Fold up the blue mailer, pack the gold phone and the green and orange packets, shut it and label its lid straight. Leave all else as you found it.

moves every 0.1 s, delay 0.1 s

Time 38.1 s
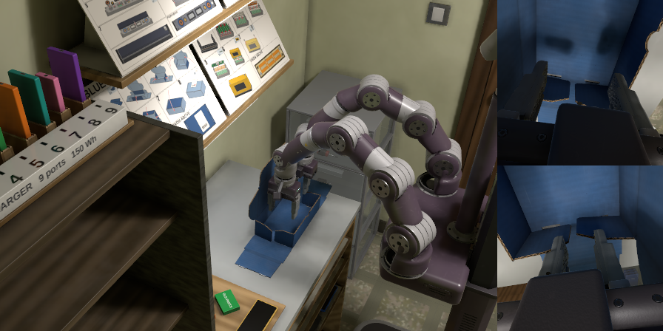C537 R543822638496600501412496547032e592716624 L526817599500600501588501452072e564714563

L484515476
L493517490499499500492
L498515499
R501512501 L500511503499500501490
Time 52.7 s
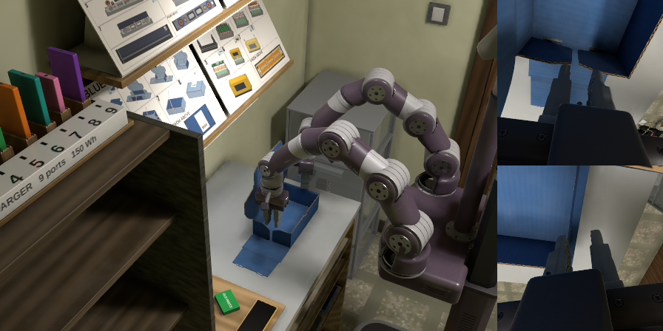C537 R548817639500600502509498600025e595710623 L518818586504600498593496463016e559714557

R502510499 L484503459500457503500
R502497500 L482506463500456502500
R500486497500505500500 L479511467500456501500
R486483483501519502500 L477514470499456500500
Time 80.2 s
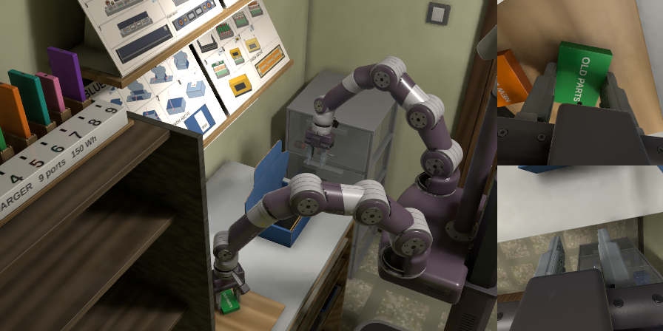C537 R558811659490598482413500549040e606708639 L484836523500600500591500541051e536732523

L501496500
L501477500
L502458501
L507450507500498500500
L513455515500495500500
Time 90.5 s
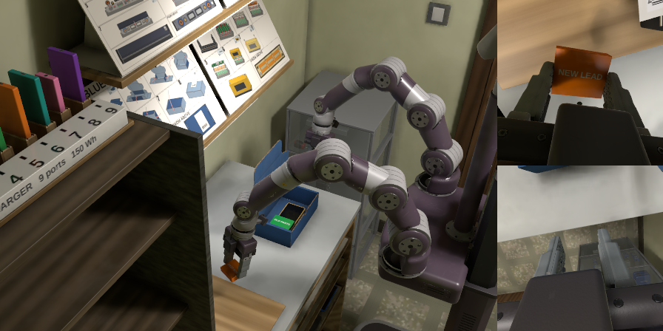C537 R558811660490598482413500549040e606708639 L491812537485599493445497583059e552710532

L536499542502515493500
L535499541502515493500
L535498542502515494500
L533498543501515494500
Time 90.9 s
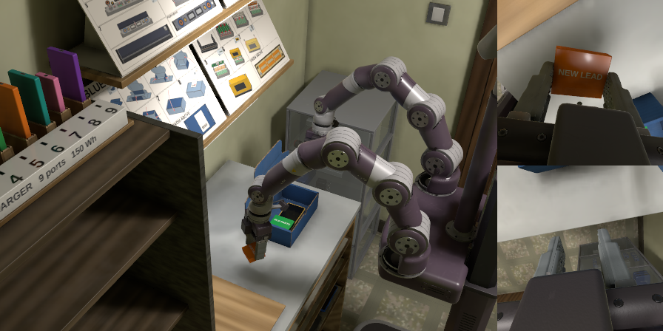C537 R558811660490598482413500549040e606709639 L505812555493600498464500593059e558707540

L531499545501516495500
L528499545501518497500
L526499546501520498500
L523499547501521499500
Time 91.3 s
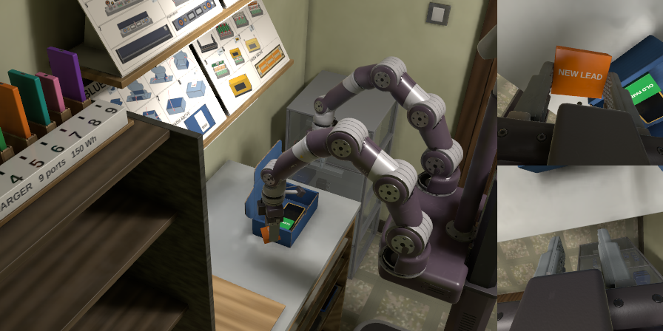C537 R558811660490598482413500549040e606708639 L518812574499600499488501599059e563706549

L522499548501522499500
L522499548501522499500
L521499548501521500500
L521499548501521500500
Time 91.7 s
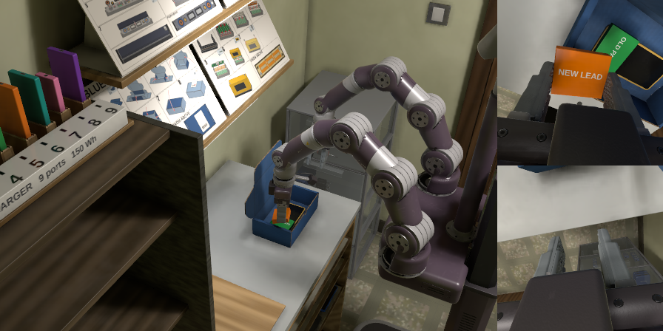C537 R558811660490598482413500549040e606708639 L527812595500600499520501598059e567709560

L521499549501521500500
L520499549501514500500
L518501545502506501500
L511516528504502506500
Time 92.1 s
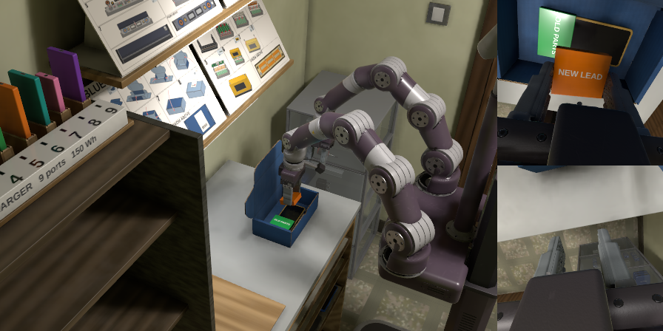C537 R558811660489598482413500549040e606708639 L535812613500600499545501589059e570714571

L504532510507500511500
L501538501509500514500
L500536498508500514500
L501527499505500509500
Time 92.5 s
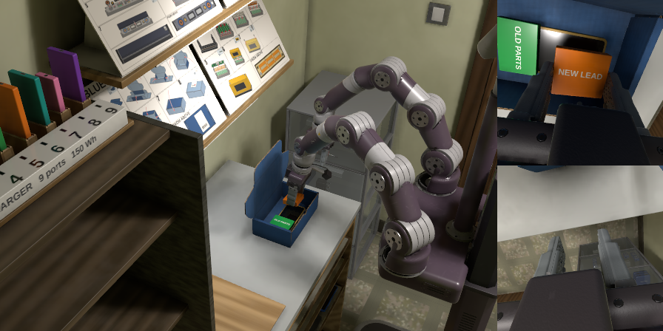C537 R558811660489598482413500549040e606708639 L538824624486599507547501588059e573719576

L501517500503500503510
L501508499
hold
hold
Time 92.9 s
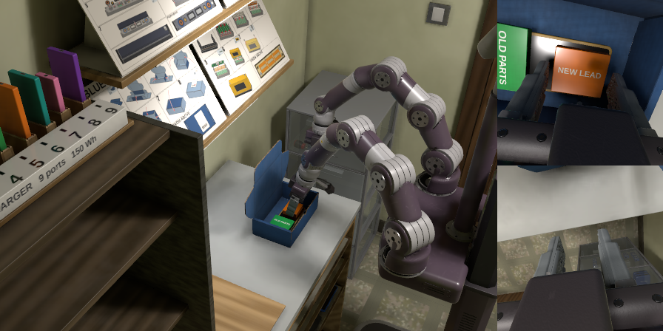C537 R558811660489598482413500549040e606708639 L538832624479597511547500588069e574722578

hold
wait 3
L500500499
hold
L500499498
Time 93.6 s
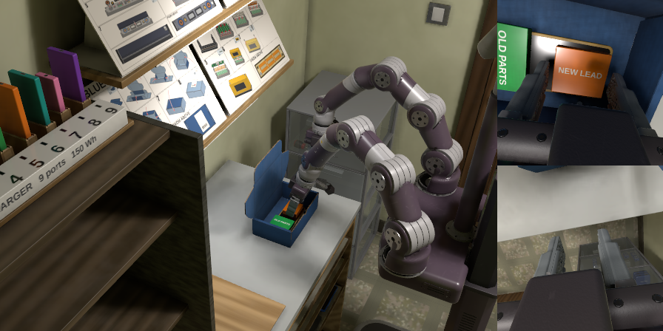C537 R558811660489598482413500549040e606708639 L538832624479597512547500588069e574723578

hold
L500499499
hold
R501495499e498495501 L500495499
R501489499e499490501 L500489499e499489502
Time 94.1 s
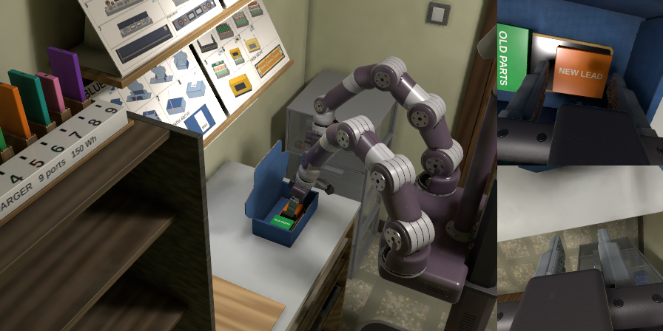C537 R558811660489598482413500549040e606708639 L538832623479597512547500588069e574723578

R500483499e499484500 L501483499e499483502
R500477499e498478501 L501478498e499478502
R501472499e499474500 L500472499e500474500
R501470499e501474499 L501469499e501473498
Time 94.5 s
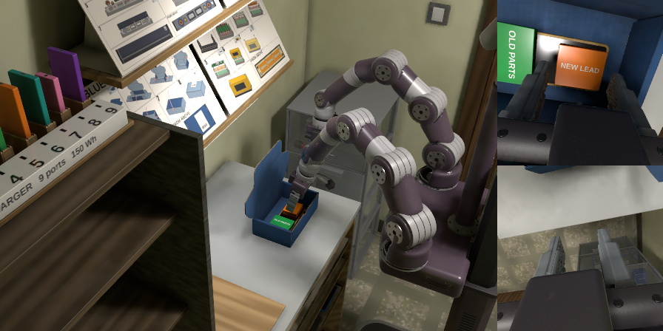C537 R558804660489598482413500549040e606701640 L538825623479597512547500588069e573715578

R500473499e501477499 L501473499e501476499
R501477498e499480500 L500478499e500479501
R501478498e499480500 L500479499e499480501
R500479499e499480501 L500478499e500480501
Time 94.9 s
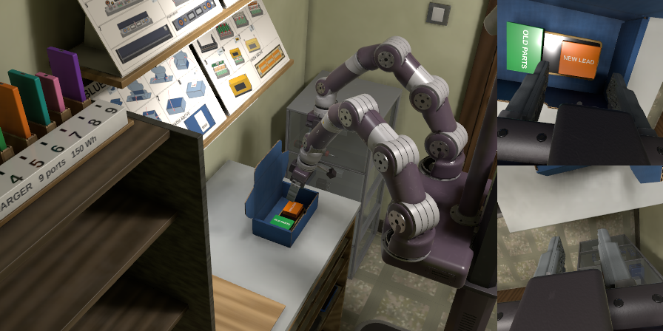C537 R558793660489598482413500549040e607691639 L538814623479597512547500588069e574704578

R500479499e499480501 L501478499e500480500
R501478499e499480500 L501478499e500480500
R501479499e499481500 L501480499e499481501
R501481499e498482501 L500481499e499482502
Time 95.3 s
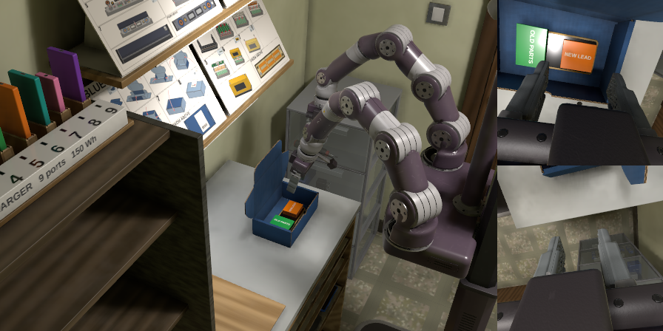C537 R558783660489598482413500549040e607681639 L538805624479597512547500588069e574695578

R500485499e497483502 L500485499e498484503
R500491498e497489502 L500491498e499491502
Le500498501
hold
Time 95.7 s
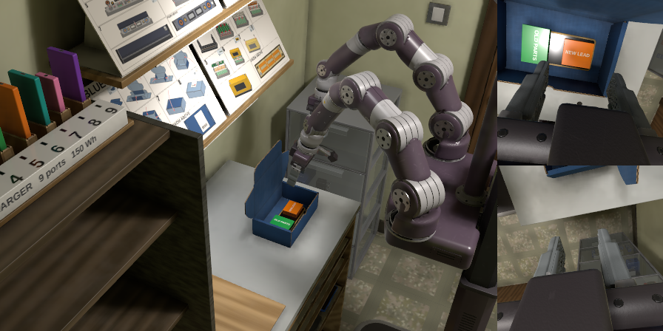C537 R558777660490598482413500549040e606674640 L538799624479597512547500588069e573688579

R501498499
hold
hold
L500493484499518502500
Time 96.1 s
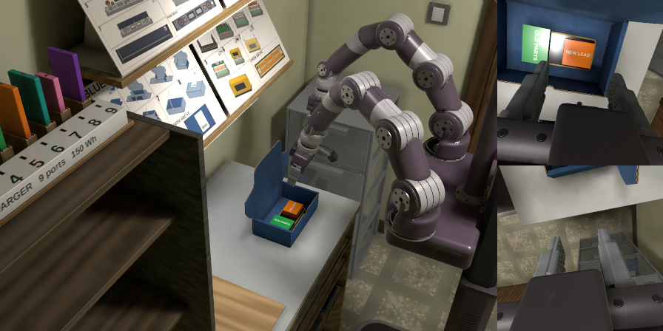C537 R558777660489598482413500549040e606674640 L538799623479597512547500588069e573688578

L499487470498534504476
L495485465498537504500
L491488466498535503500
L485490469498533503500
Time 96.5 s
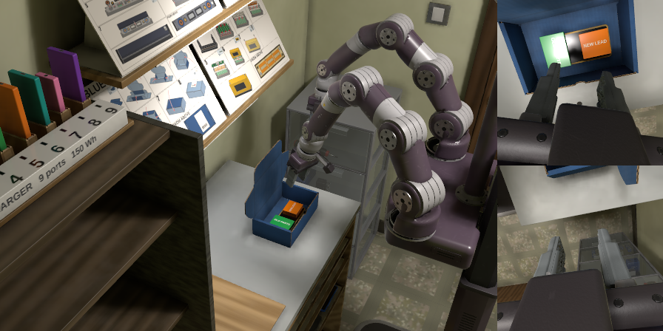C537 R558777660489598482413500549040e606674640 L537794612481596519581504558045e572681571

L480491471497531503500
L478491469497532503500
L475490466498535503500
R498500498501500500505 L473489463498538504500
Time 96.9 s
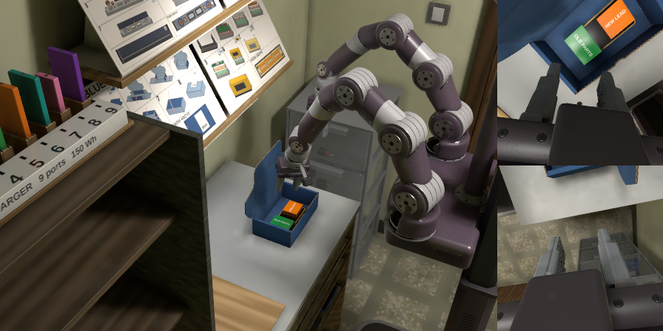C537 R558777660489598482413500549040e606674640 L528790599488596523599509514045e566677560

R482504498502499503500 L470490464497540504500
R465509498503499505500 L467491469497539504500
R456512498503499506500 L462494483498527503500
R456513497503499506500 L457497497498513502500
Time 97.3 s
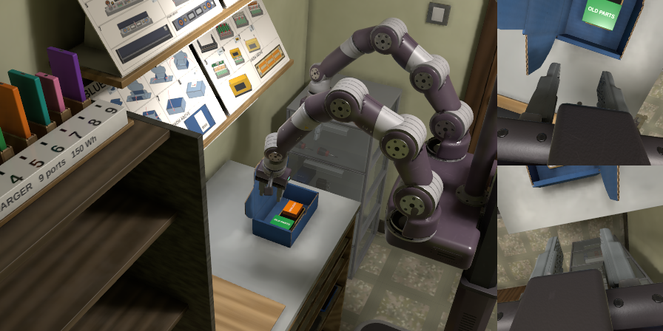C537 R548780659486598484412495548045e602677640 L514786585497597526590513459045e559678549

R463517497502499504500 L460503508498504500500
R473522496500499500500 L469511513497500497500
R484528494498499496500 L484523513496500493500
R493531494496500493500 L497532509495500491500
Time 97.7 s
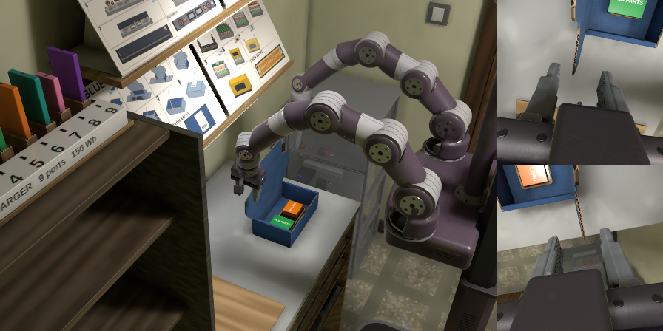C537 R533789658484598485412493546045e592688640 L498789588503597522588508453045e548688551

R498520496497500495500 L503523505
R501506498 L503508502499499499500
R503498498500501500500
hold
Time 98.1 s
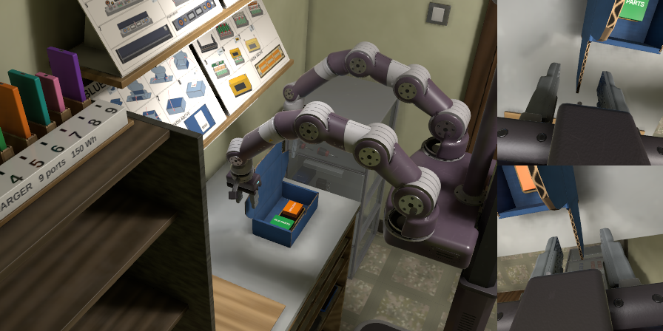C537 R532796656491598482411500546045e586697641 L498797590510598518588500453045e543698555

hold
hold
hold
R501499501 L501499500
